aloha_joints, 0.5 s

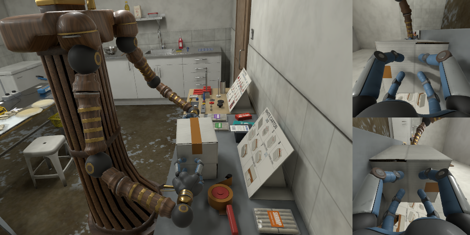R joints 88 20 -74 75 106 -108 -54, 504 -257 871, -1 100 0, 70 0 71, 61, tips 0 -40 179, 40 0 178, 0 40 179, -40 0 179. L joints 87 45 -126 94 141 -60 -70, 461 73 871, 1 -100 0, -71 -1 -71, 60, tips 0 40 179, 39 0 178, 0 -40 179, -39 0 178. Torso joints 411. Base. Camera 629 -1102 1544, -18 88 -43, 98 17 -7
[1.514, 0.779, -2.195, 1.633, 2.467, -1.039, -1.227, 0.31, 0.000, 0.040, 0.179, 0.039, 0.000, 0.178, 0.000, -0.040, 0.179, -0.039, 0.000, 0.178, 1.539, 0.341, -1.286, 1.316, 1.854, -1.892, -0.947, 0.31, 0.000, -0.040, 0.179, 0.040, 0.000, 0.178, 0.000, 0.040, 0.179, -0.040, 0.000, 0.179, 0.411, 0.000, 0.000, 0.000]

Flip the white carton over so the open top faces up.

[1.495, 0.730, -2.124, 1.602, 2.404, -1.069, -1.169, 0.31, 0.000, 0.040, 0.178, 0.040, 0.000, 0.179, 0.000, -0.041, 0.179, -0.040, 0.000, 0.179, 1.670, 0.269, -1.344, 1.393, 1.788, -1.937, -0.912, 0.31, 0.000, -0.040, 0.179, 0.040, 0.000, 0.179, 0.000, 0.040, 0.178, -0.040, 0.000, 0.178, 0.411, 0.000, 0.000, 0.000]
